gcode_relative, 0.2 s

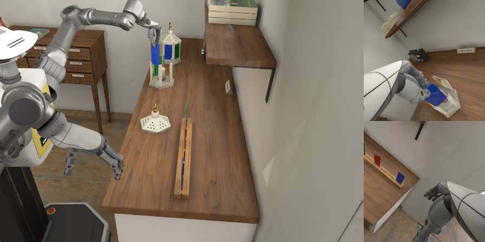R 405 -389 1178, 0 0 -100, 100 0 0, 104, tips 9 -10 133, 25 112 135, 7 113 135, -11 113 131. L 527 557 1150, 5 5 -100, -66 -74 -7, 0, tips 17 -43 134, 25 -58 135, 7 -57 135, -11 -46 60. Base. Camera 583 -923 1703, 6 82 -58, 100 -4 4

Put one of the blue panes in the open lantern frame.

T2 G91 G1 X0.2 Y-0.2 Z-13.3
